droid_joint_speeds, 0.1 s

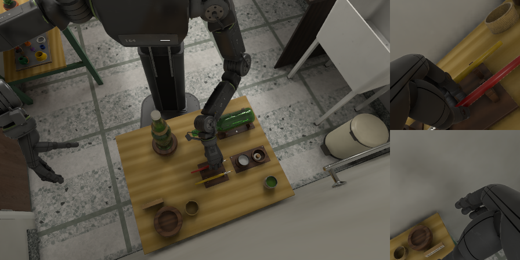R joints 80 64 -65 113 78 -65 99, 548 -189 422, 11 75 -65, 84 -42 -34, 81, tips 13 -10 103, 18 89 104, 3 90 105, -11 90 102, -24 88 86. L joints -1 27 -30 102 -23 -57 66, 482 220 30, 25 6 -97, -92 -29 -26, 6, tips 13 -28 105, 19 -47 106, 3 -47 105, -10 -46 103, -23 -42 91. Torso joints 819. Base. Camera 692 121 998, -36 3 -93, 3 100 2

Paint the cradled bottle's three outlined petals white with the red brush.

[0.00, 0.00, 0.00, 0.00, 0.00, 0.00, 0.00, 0.00, 0.000, 0.000, 0.000, 0.000, 0.000, 0.000, 0.000, 0.000, 0.000, 0.000, 0.000, 0.000, 0.000, 0.000, 0.000, 0.07, 0.22, -0.02, 0.47, 0.28, -0.41, -0.12, 1.00, 0.000, 0.000, 0.000, 0.000, 0.000, 0.000, 0.000, 0.000, 0.000, 0.000, 0.000, 0.000, 0.000, 0.000, 0.000, 0.002, 0.000, 0.000, 0.00]
